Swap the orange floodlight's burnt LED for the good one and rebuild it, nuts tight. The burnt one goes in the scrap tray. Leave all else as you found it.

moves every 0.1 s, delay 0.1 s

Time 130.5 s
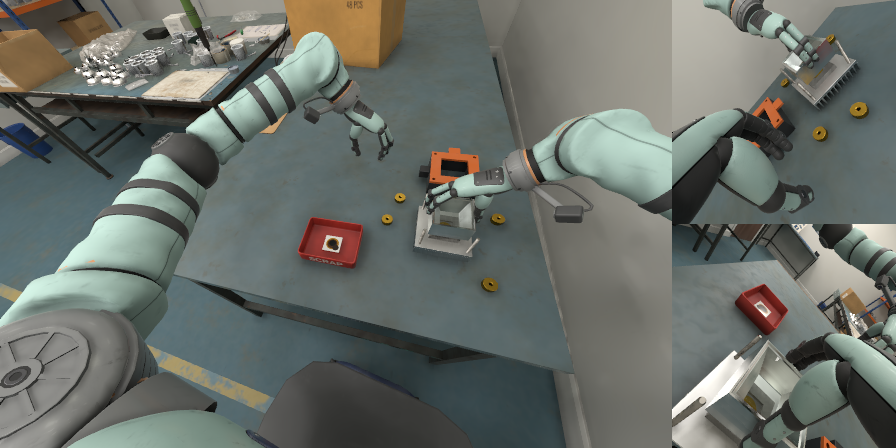C556 R548595316487599503405487527076t513491604i518579605m503580605e613555248 L510587356500600500404500528040t513487604i518434606m504434605e434554319

R499506499500502500500
R500507499
R500507499
R500506499
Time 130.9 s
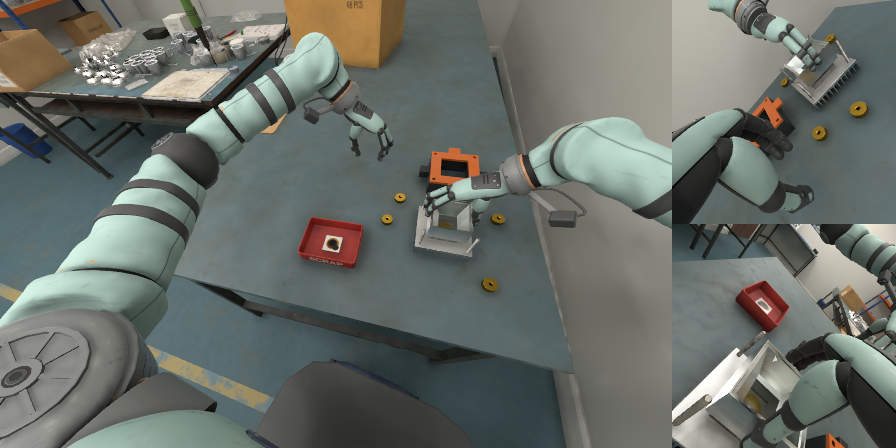C556 R548598316487599504405487529076t513491604i518579605m503580605e613557248 L510588356500600500404500528040t513487604i518434606m504434605e434555319

R500504499
R500503499
R499503499t500514503i499488501m501493500
R499503499
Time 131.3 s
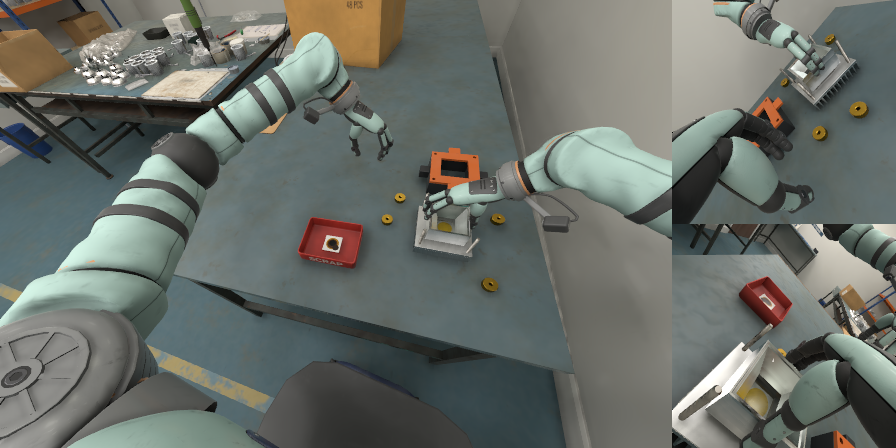C556 R548601316487599504405487529076t513491604i518579605m503580605e613559247 L510588356500600500404500528040t513487604i518434606m504434605e434555319

R500503499
hold
hold
R500499499t500510502i500491501m500495500
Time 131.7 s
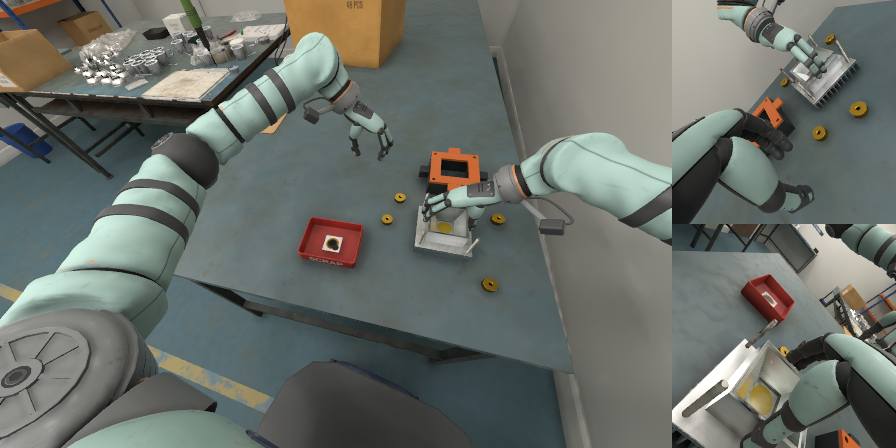C556 R548603316487599504405487529075t513492604i517579605m504580605e613560247 L510588356500600500404500528040t513487604i518434606m504434605e434555319

Rt500503501i500497500m500498500 L500498499
Rt500499500i500501500m500501500
Rt500498499i500502500m500502500
Rt500499499i500502500m500502500
R499497499t500499499i500502500m500502500
R499489499t500494497i500506500m500507500
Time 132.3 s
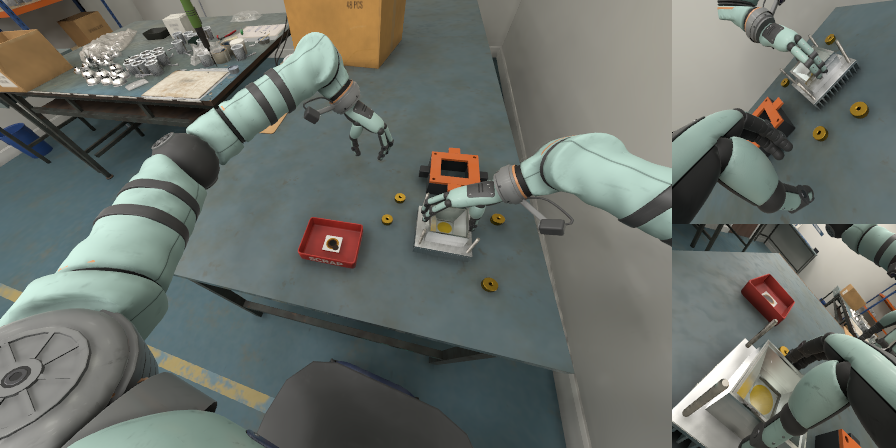C556 R548603316487599504405487529079t513490603i518582605m504582605e613560247 L510588356500600500404500528040t513487604i518434606m504434605e434555319

R500480498i500510497m500510498
R500474498t500496498
R500473499t500500501
R500483499t500502501
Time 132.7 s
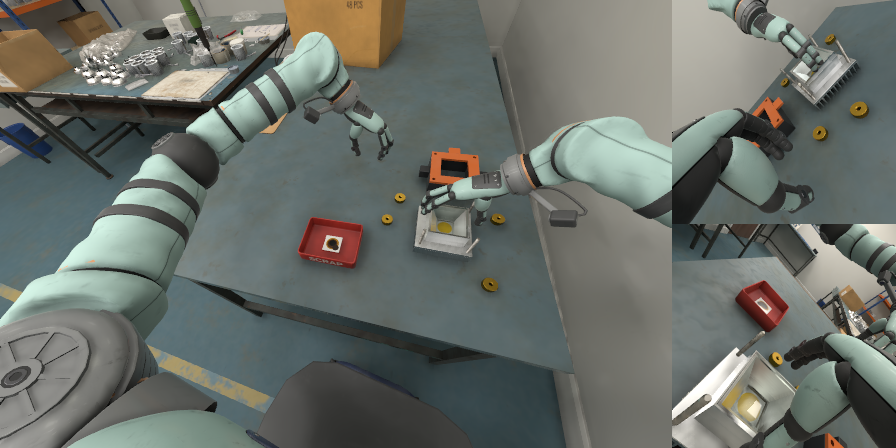C556 R548596316487599504405487529081t513485601i518590603m504591604e613556248 L510588356500600500404500528040t513487604i518434606m504434605e434554319

R499494499m500501500
hold
hold
hold
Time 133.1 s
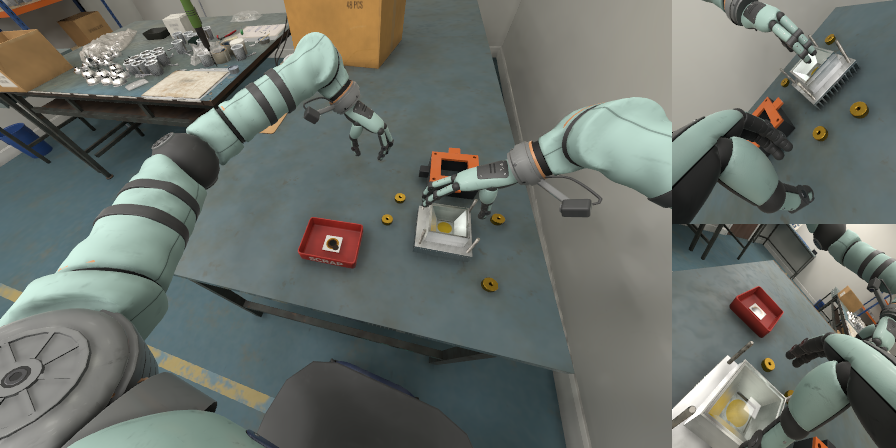C556 R548592316487599504405487529081t513487602i518592602m504593604e614554248 L510588356500600500404500528040t513487604i518434606m504434605e434555319

Ri500499501
Rt500501501m500499501
Rt500502501i500497502m500498501
Rm500497501
Rt500502501
hold
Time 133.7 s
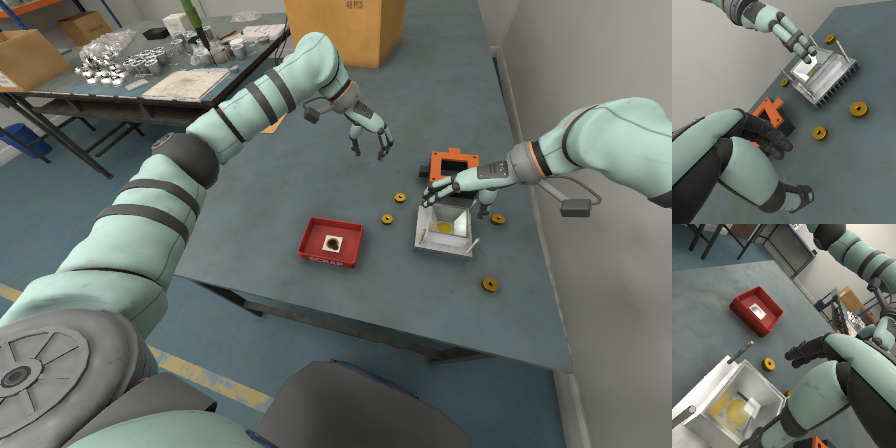C556 R548592316487599504405487529081t513488603i518590604m504591605e614554248 L510588356500600500404500528040t513487604i518434606m504434605e434554319

hold
hold
R504487503498510502500t500503501i500497501m500496501 L508501501497489499500
R509479507496520503500t500508501i500492501m500490500 L515504502495478497500e502502500
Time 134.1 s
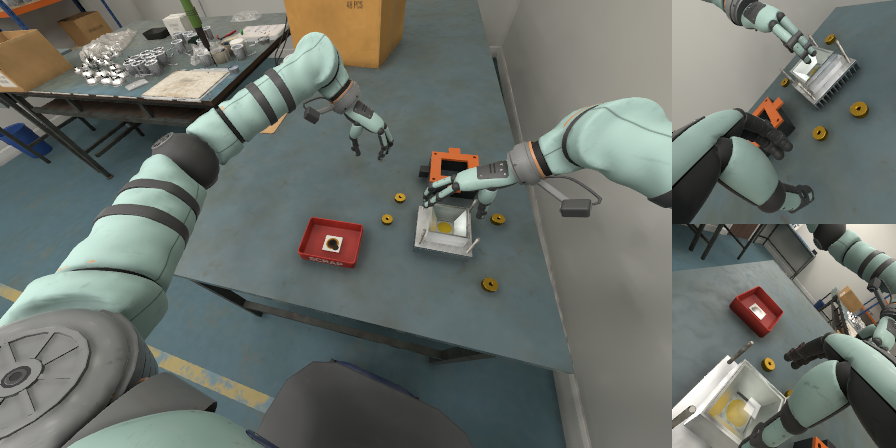C556 R548591316487599503406487531081t513489603i518589604m504590605e614552247 L511588357500600499403500525040t513487604i518434606m504434605e434555319

R516486513495524504500t500512501i500489501m500487500 L518505502495475497500
R522498518495526505500t500512501i500488500m500488500e504493496 L518505503495474497500
R524505521495526505500t500512500i500489500m500488500 L518505504495474496500
R525508522495526504500t500512500i500488500m500488500 L518505504495475496500
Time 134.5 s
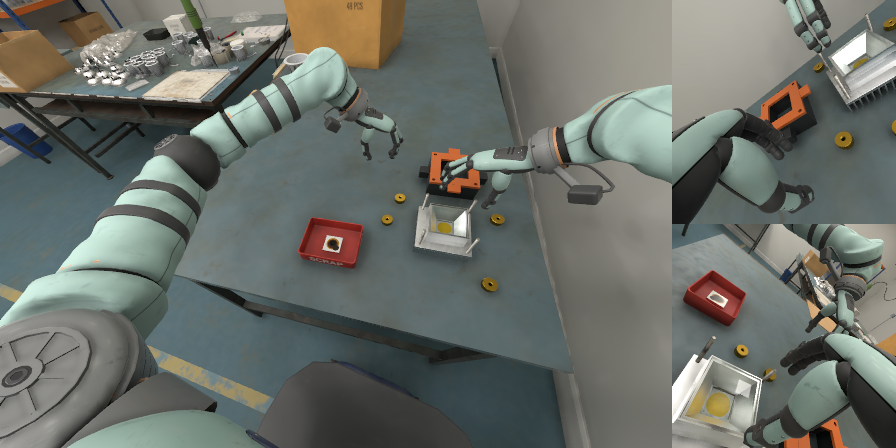C556 R556587324481598501425485565062t513501605i518576605m504576605e617548245 L519591358506599492401505486040t513487604i518434606m504434605e434556319

R524508521495526504500t500501500i500499500m499500500 L517504503495475496500
R523507520496526504500t500505500i500496500m500499500 L517504502495474497500
R523507521496526504500t500501500m500498500 L517504502495475497500
R523508521495526504500t500503500i500495500m500495500 L517505502495475497500
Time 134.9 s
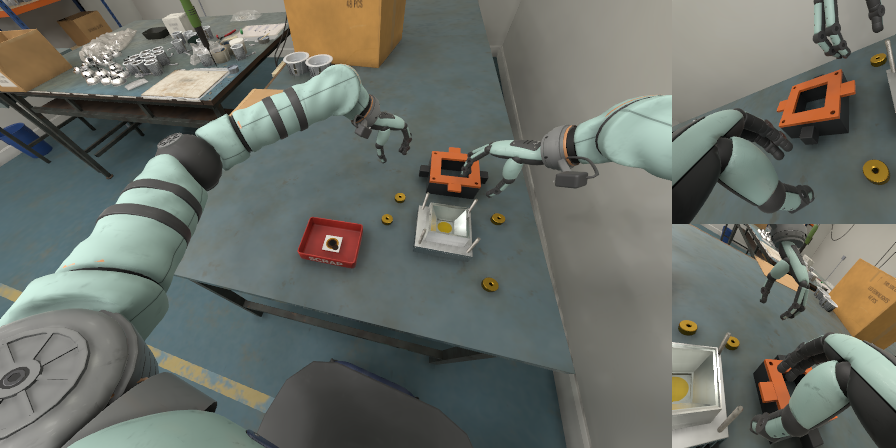C556 R565591332476597502453487587051t513507605i518571605m503571605e617547244 L526593360514598488412507453040t513487604i518434606m504434605e435555319

R523509521495526504500t500504500m500496500 L518505502495474496500
R523509521495526504500t500506500i500496500m500499500 L517505502495474496500
R523508520495527504500t500501500i500499500m500499500 L517505502494474497500
R523507520495526504500t500502500i500498500m500498500e488495515 L517505502494475497500
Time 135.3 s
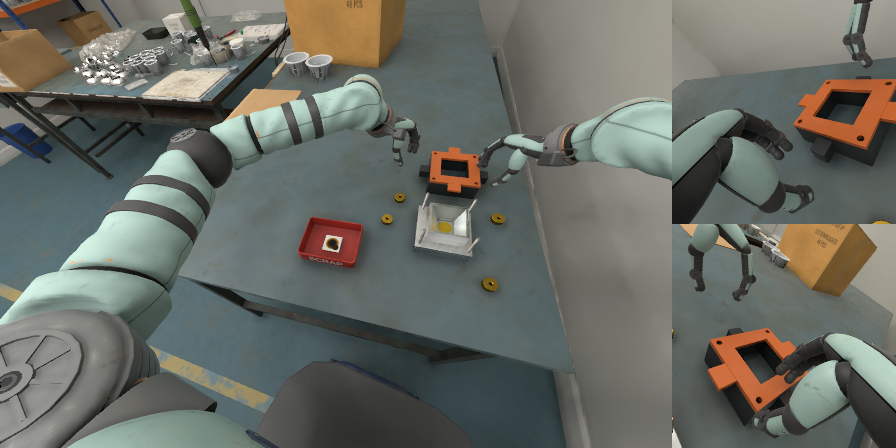C556 R576595342470595505492493599042t513512605i518566605m503567605e614546247 L535596361524596487437505423040t513487604i518434606m504434605e440554320

R520507517496522503500t500499500i500501500m500499500 L516505502495476497500
R514505513497517502500 L514504502496478497500
R507502506499510501500 L509502500498487498500
hold
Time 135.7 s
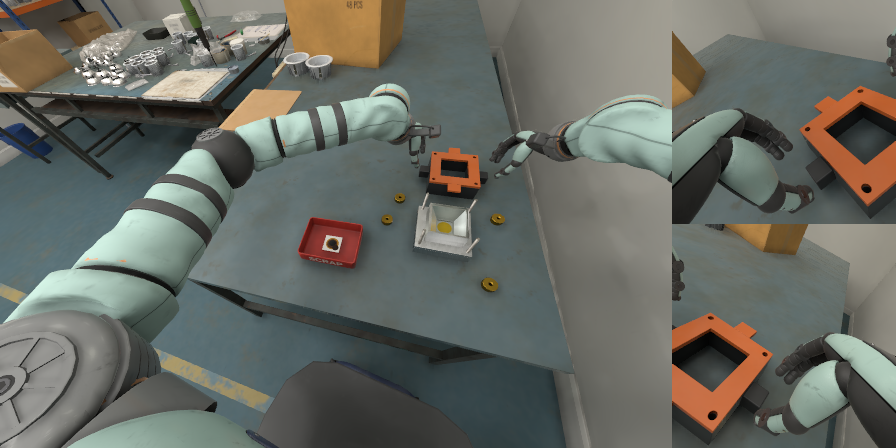C556 R585599351466594509527500596040t513513605i518565605m504565605e610544252 L543599363533594490471500404040t513487604i518434606m504434605e451555319

R499498499500500499500
hold
hold
hold
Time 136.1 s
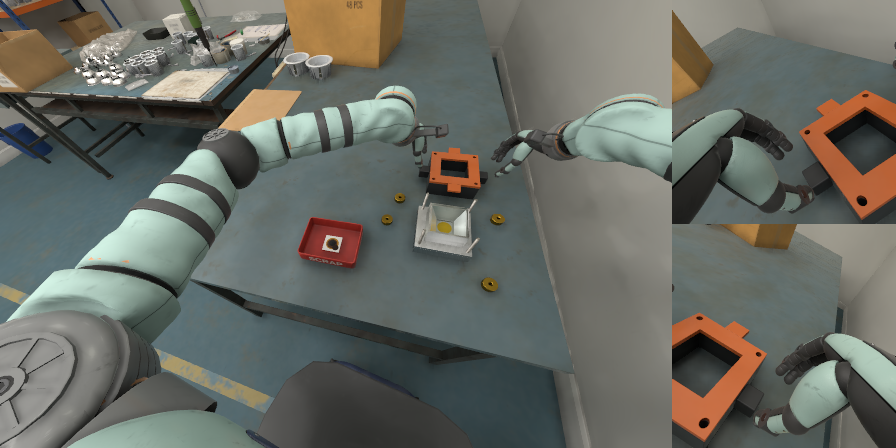C556 R585599351467594510528500596041t513512605i518565605m504565605e610544253 L543599363533594491472500404040t513487604i518434606m504434605e451555319

R499498498 L499498499
hold
L498498499
hold
hold
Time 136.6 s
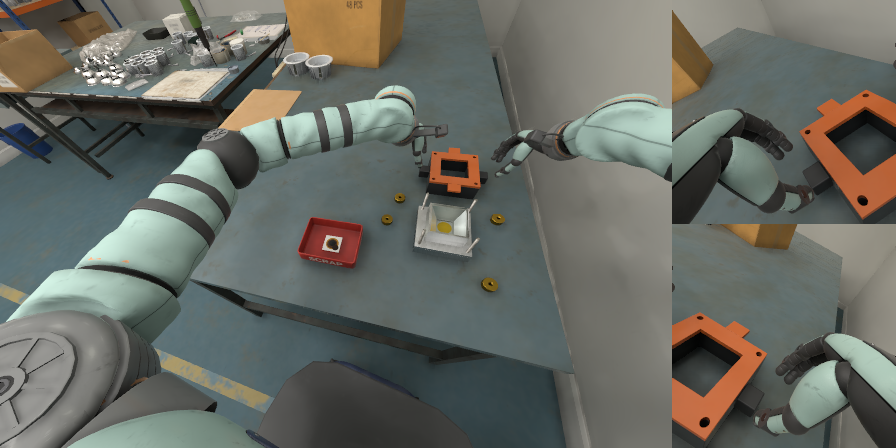C556 R585599351467594509528500596041t513512605i518566605m504565605e610544253 L543599363533594491472500404040t513487604i518434606m504434605e451555319

hold
R497504499 L501503499
R495509500 L502509498e507503499
R494513501 L504513497
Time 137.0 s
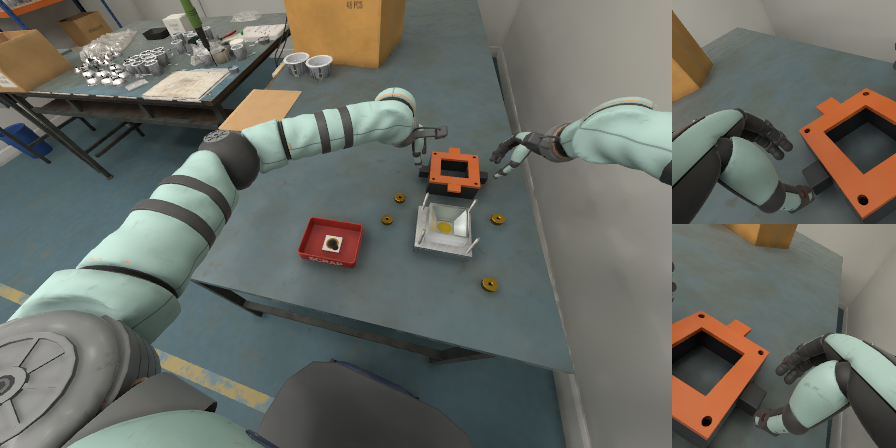C556 R584601351467594509528500596041t513512605i518566605m504565605e610545253 L543601363533594491472500404040t513487604i518434606m504434605e451556319

R494514500 L505514497
R494513500 L504513497500499500500
R495510500 L502510497
R496507499 L502507498
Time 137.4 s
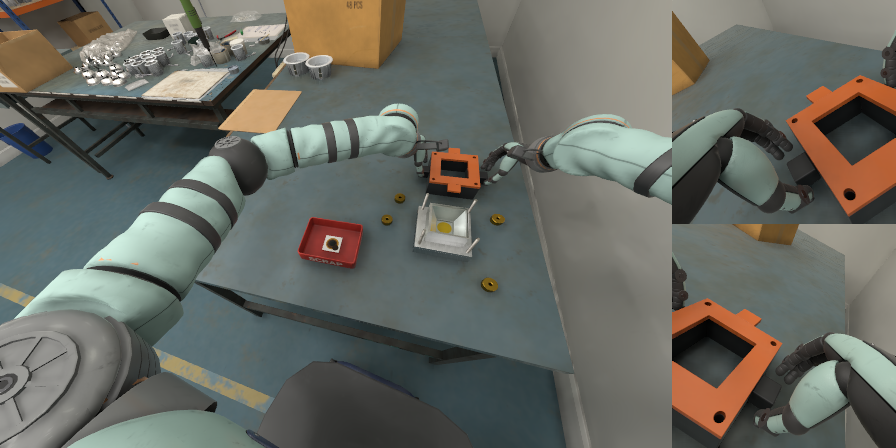C556 R582608352467594509528500596041t513512605i518566605m504565605e608549255 L545608362533594491473500404040t513487604i518434606m504434605e454559318

R496505499 L501505498
R498502499 L500502498
hold
hold
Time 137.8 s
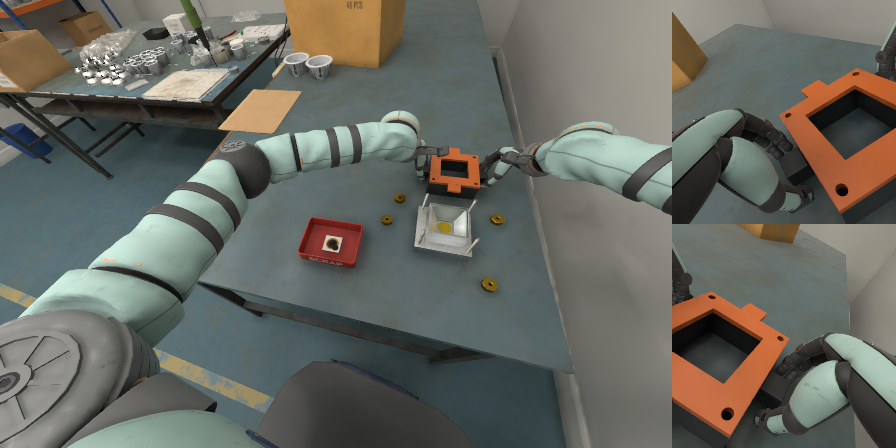C556 R582610352467594509528500596041t513512605i518565605m504565605e607550255 L546610362533594491473500404040t513487604i518434606m504435605e454560318

Rt500503500i500497500m500497500 Lt500497500i500504499m500503500
Rt500508500i500491500m500492500 Lt500491500i500509499m500508500
Rt500512500i500488500m500488500 Lt500488500i500513500m500512500
Rt500512500i500488500m500488500 Lt500489500i500511500m500512500
Rt500505500i500494500m500495500 Lt500491500i500504500m500505500
Rt500504499i500496499m500499499 Lt500498499i499503499m500501499
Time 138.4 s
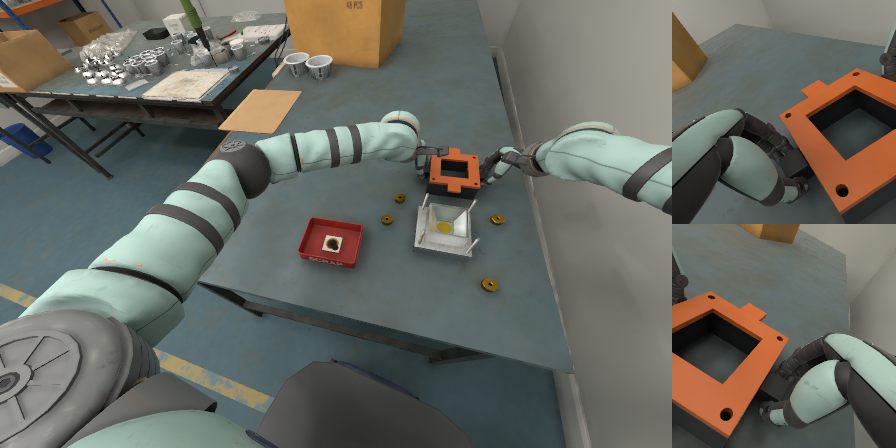C556 R582610352467594509528500596021t513522605i518555606m503555606e607550255 L546609362533594491473500404021t513478605i518445606m504445606e454560318

Rt501516494i500490496m500496497 Lt501486496i499510497m500504498
Rt503527489i499483493m500492496 Lt503476491i499517494m500508496
Rt503529488i499481492m500491496 Lt503473489i499519493m500510496
Rt503529488i499481492m500490496 Lt503472488i499520492m500511496
hold
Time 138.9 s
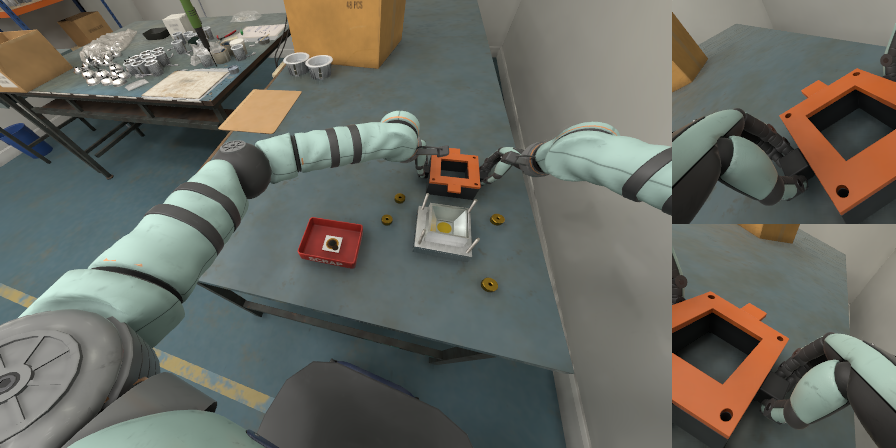C556 R581610352467594509528500596018t513523604i518554605m503554605e607550255 L546610362533594491472500404018t513477604i517446605m504446605e454560318

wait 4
R498498498
hold
hold
R499489498 L499490499
R498480498 L499481498
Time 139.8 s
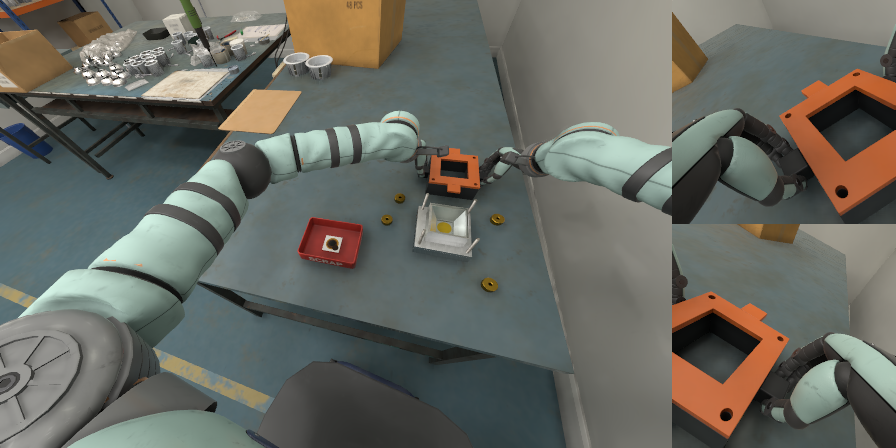C556 R581609352467594509528500596018t513523604i518554605m503554605e608549255 L546609362533594491473500404018t512477604i517446605m504446605e454560318

R498470496 L498470496
R497462492 L497462493
R495460487 L495460488
R493462482e507477490 L493462482
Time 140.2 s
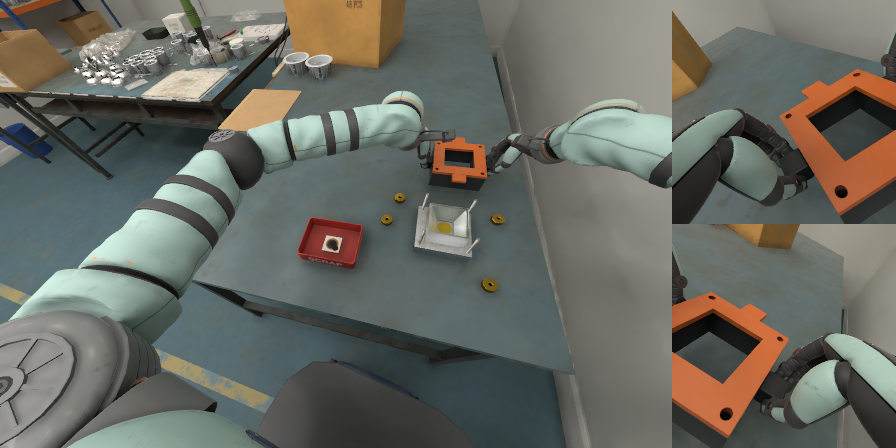C556 R581596350467594510528500596018t513523604i518554605m503554605e611541251 L545596360533594491473500404018t512477604i517446605m503446605e451552319

R490468475 L490468476
R488474469 L488474470e485484501
R486483465 L486482465e485486501
R485489462 L485489462
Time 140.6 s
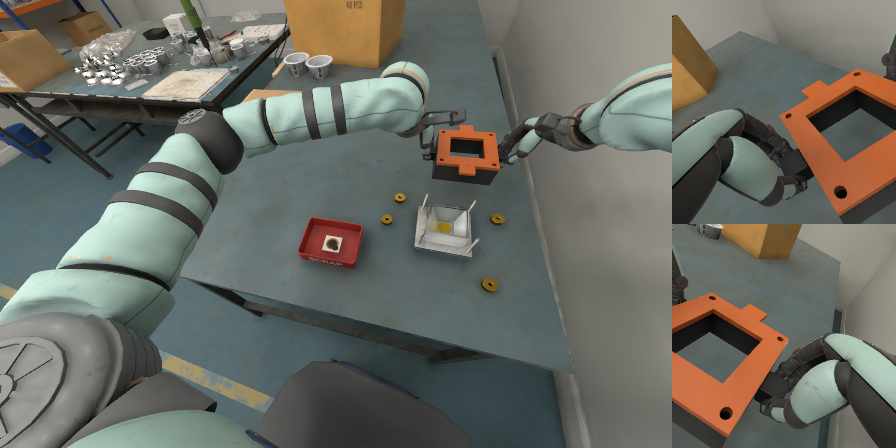C556 R576584339467594510528499596018t513523604i518554605m503554605e616532243 L541584349533594491473501404018t512477604i517446605m503446605e444545320

R485494461 L485495461
R485497462 L485496461
R485499462 L485499462
R485501462499500500500 L485501463
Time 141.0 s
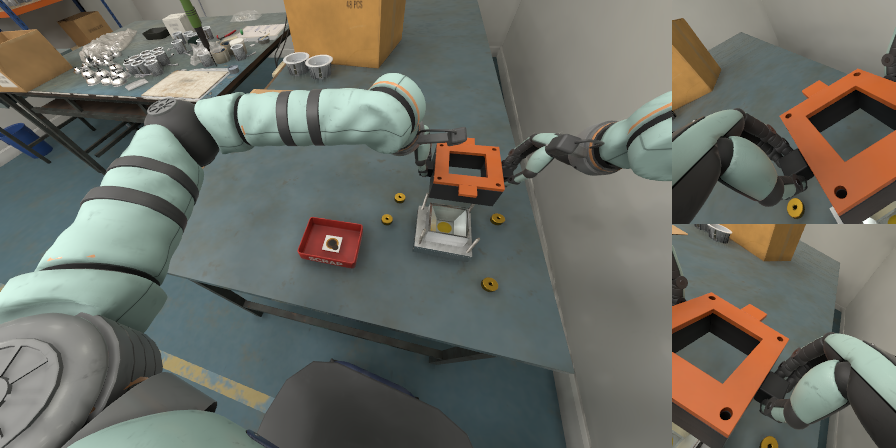C556 R571582324467594510528499596018t513523604i518554605m503554605e620529235 L536582334533594491473501404018t512477604i517446605m503446605e439543320

R488506470 L488506471
R492509480 L492509480
R496507490 L496506490
hold
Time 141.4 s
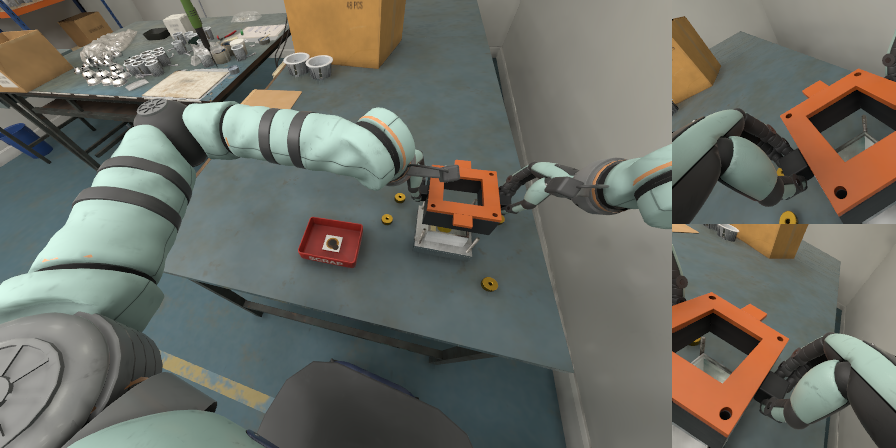C556 R566585312468594510528500596018t513523604i518554605m503554605e623529230 L531585322533594491473501404018t512477604i517446605m503446605e437543320

hold
hold
R499502499 L498502498
R499506499500499500500 L498506498
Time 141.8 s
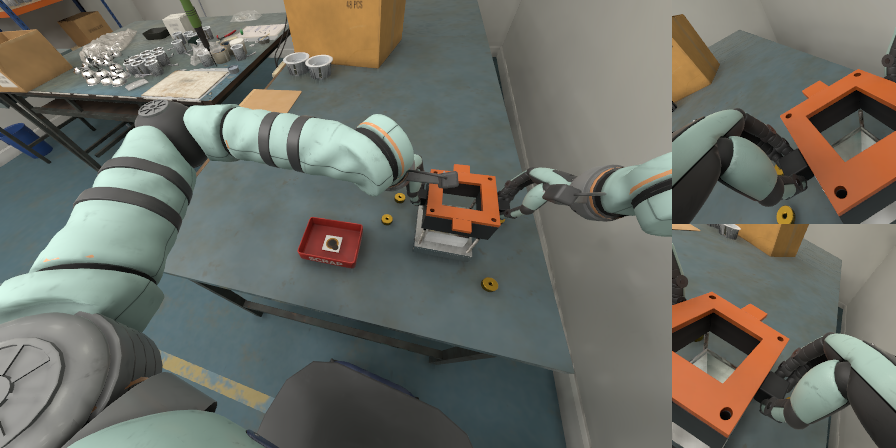C556 R566586311467594509528500596018t513523604i518554605m503554605e623530229 L531586321533594491473500404018t512477604i517446605m503446605e437543320

R499506500 L498507498500499500500
R499504500 L499505499
R499504499 L499503499
R499503498 L499503498
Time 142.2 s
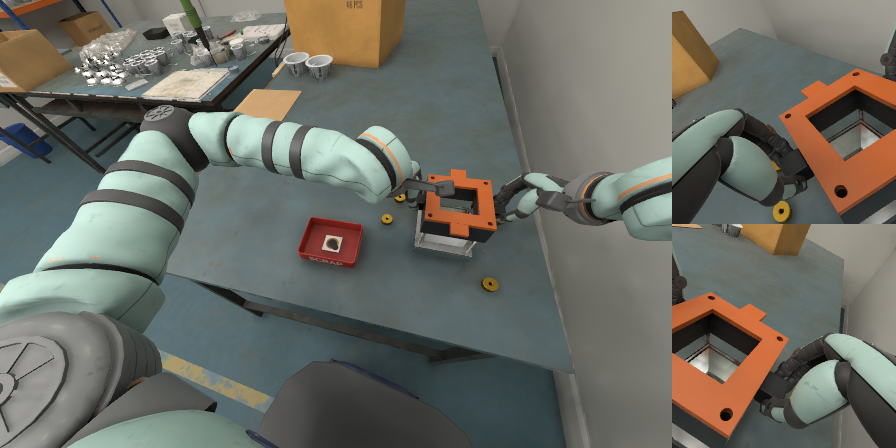C556 R566589311467594509527500596018t513523604i518554605m503554605e623532230 L530590321533594491473500404018t512477604i517446605m503446605e437546320

hold
L499499499
R499498499
hold
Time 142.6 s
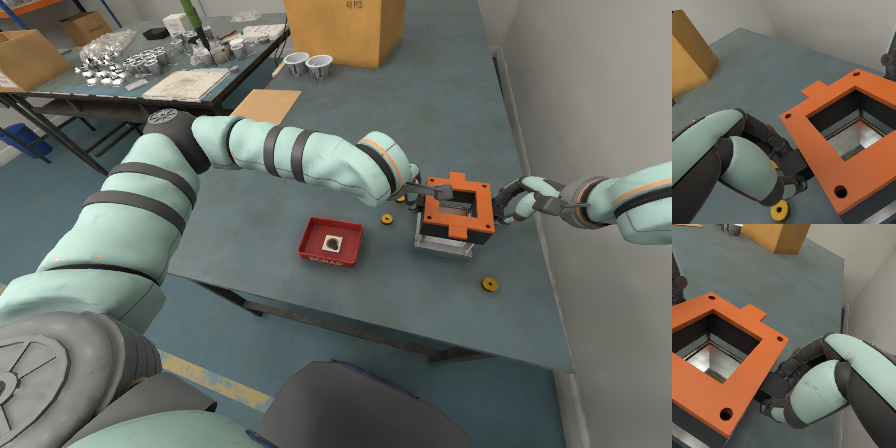C556 R565591311467594509527500596018t513523604i518554605m503554605e623532230 L530591321533594491473500404018t512477604i517446605m503446605e437546320

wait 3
R500498500
hold
R499498499
hold
hold
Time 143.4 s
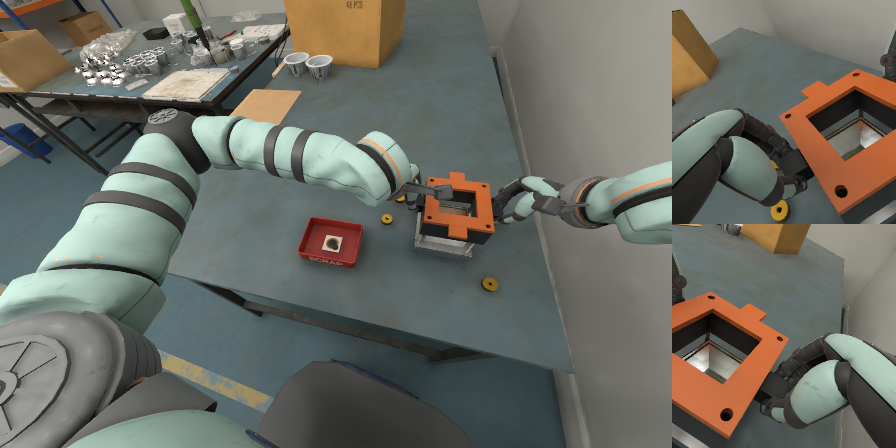C556 R566591311467594509527500596018t513523604i518554605m503554605e623532231 L530591321533594491473500404018t512477604i517446605m503446605e437546320

R499504499e499501503 L499504499
R499511499 L499511499
R499513499 L499513499
R499513499 L499513499
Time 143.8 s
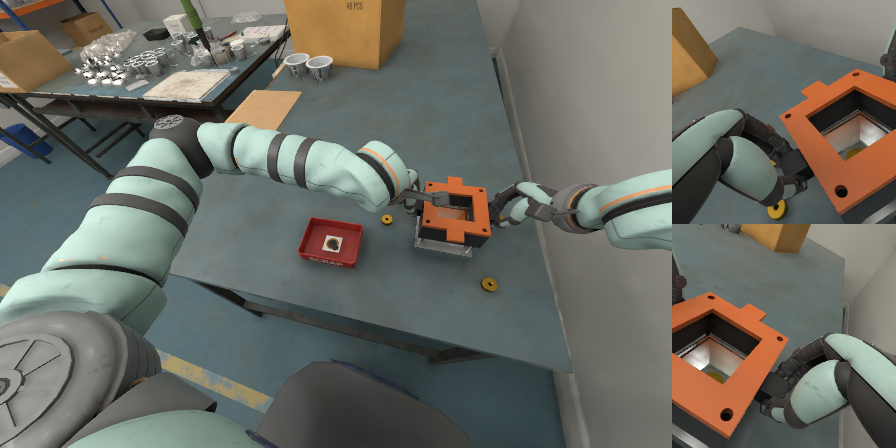C556 R566596312467594509527500596018t513523604i518554605m503554605e623535232 L530596321533594491473500404018t512477604i517446605m503446605e437550320

R499511499 L499510499
R499509498 L499509499
R499506498 L499507499
R500505499 L499505499
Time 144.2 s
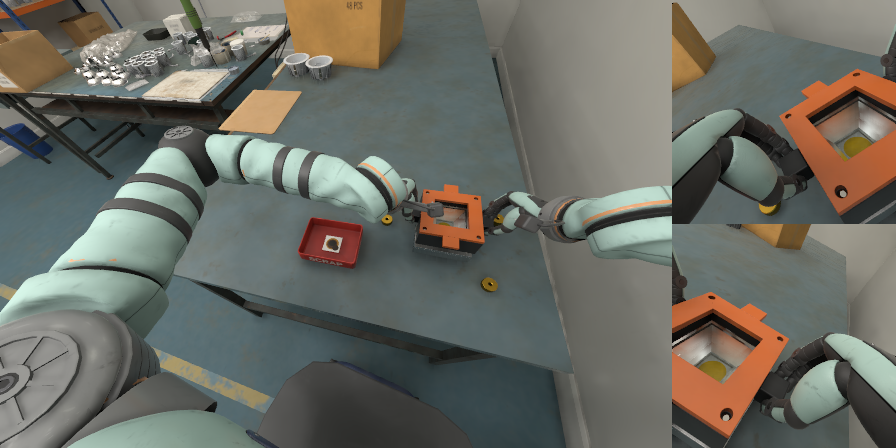C556 R565600311467594509527500596018t513523604i518554605m503554605e623537232 L530600321533594491473500404018t512477604i517446605m503446605e437553320

R500506499 L499505498
R499505499 L499505499
R499502499 L499502499
hold
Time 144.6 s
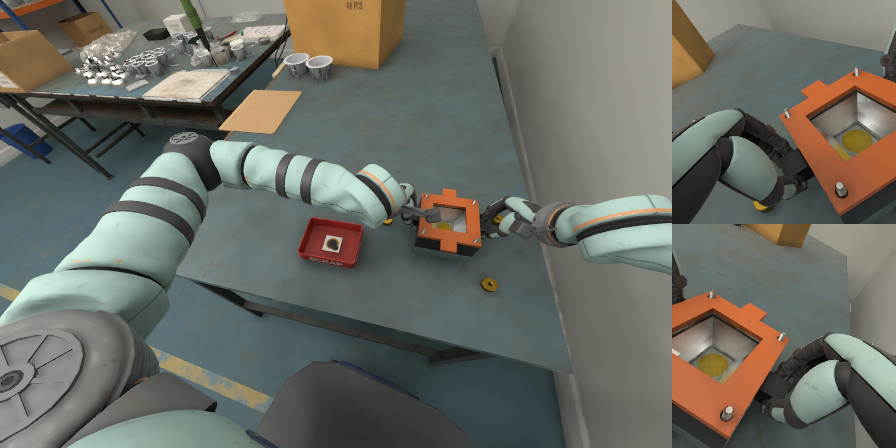C556 R566603311467594509527500596018t513523604i518554605m503554605e623540233 L530603321533594491473500404018t512477604i517446605m503446605e437555320

Lt502473489
hold
R499498499 L499498499
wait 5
Rt502528488i499480492m501490497
hold
Rt502527489i499481492m501491497 Lt502474490i500519493
Rt501514496i498491497m500496498 L499499499t501487496i500509497m500505498
R499499499500499500500t499500500i499500500m499500500 L500500499t500501500i499500500m500500501
Rt500499500i499501500m499501500 Li499499500m500499500
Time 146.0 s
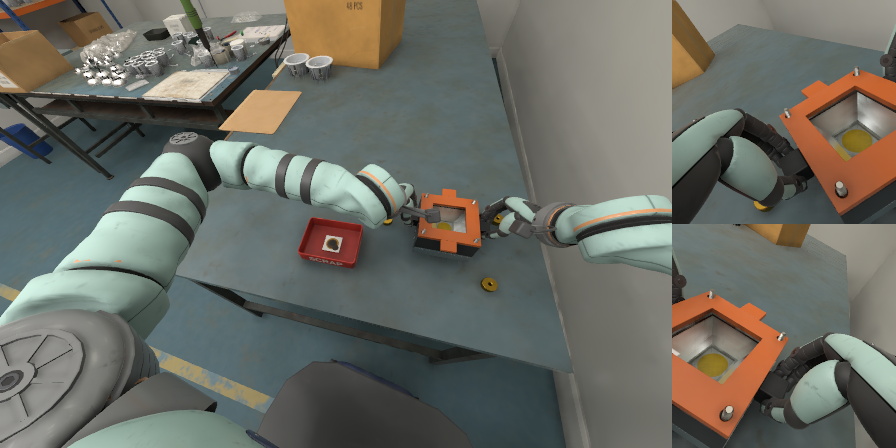C556 R566603311467594509527500596019t513523604i518554605m503555605e623540233 L530603321533594491473500404019t512477604i518446605m503446605e437555320

R500500499500500500500t500499500i500502500m500502500 Lt500501500i500498500m500498500
Rt500498500i500502500m500502500 Lt500501500i500498500m500498500
Rt500497500i500503500m500503500 Lt500503500i500497500m500497500
R501488499t500491500i500508500m500509500 L497489500t500509500i500491500m500492500
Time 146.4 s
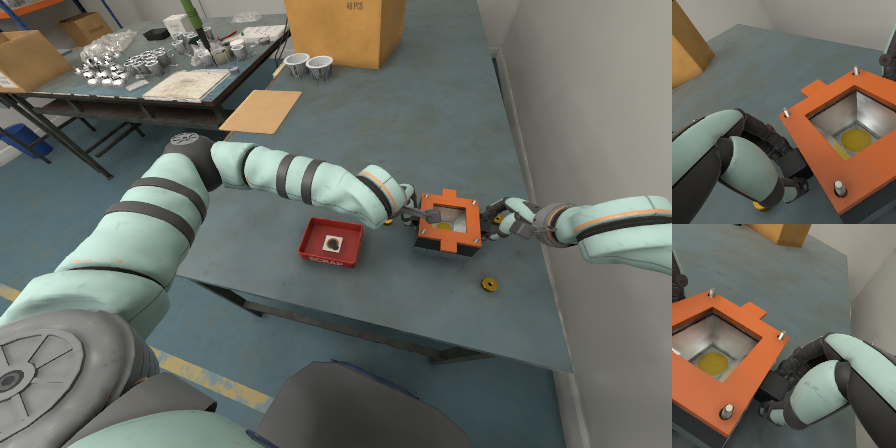C556 R566604311467594509527500596024t513520605i518557605m503557605e623540233 L530604321533594491473500404024t512479604i517443606m503443606e437556320

R503474498t500495500i500506500m501505500 L493474501t501505500i500494500m500494500
R504468496501494499500m501504500 L492470504501506501500
R504471494502484497500t500499500i500502500 L494476509504516502500t501501500i501499499m500498499
R502478491503477496500m500501500 L497487514505523503500
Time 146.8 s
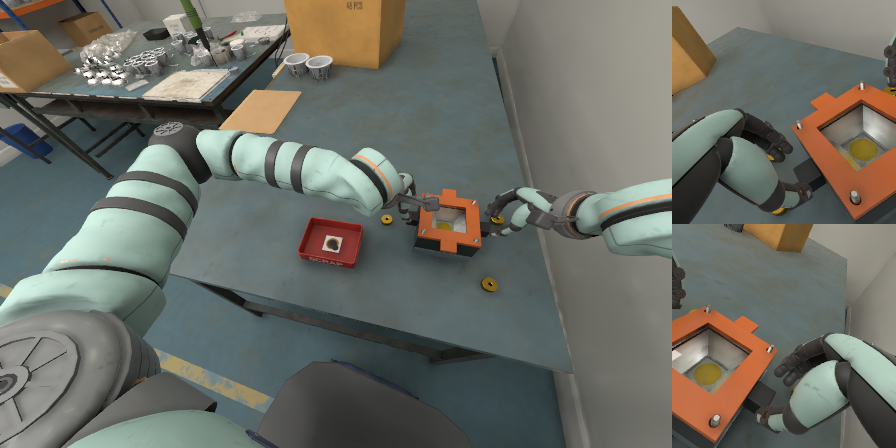C556 R568594310468594508520499598036t513515605i518563606m503563605e624533228 L528594323531594490466501406035t513485604i517437606m503437606e432549320

R499485487504474496500 L500497518506526504500i501499500
R497491483504473496500 L501501519506527504500
R496495481504473495500 L501503518506528504500
R495498480503472495500 L501504517507528503500
